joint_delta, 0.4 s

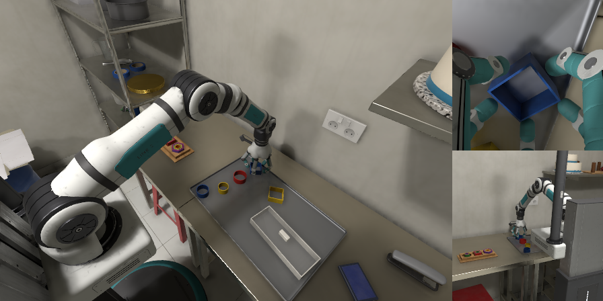R joints -3 63 69 0 48 49, 719 40 835, 0 0 -100, 71 -71 0, 68, tips 0 -42 146, 39 -13 146, 25 34 146, -25 34 147, -40 -13 146. Torso joints 737. Base. Camera 140 -377 1595, 49 54 -69, 76 -65 3

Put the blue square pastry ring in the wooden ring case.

R500500501500498500491t500505500i496501500m498497500r503496499l504502500 B500500500
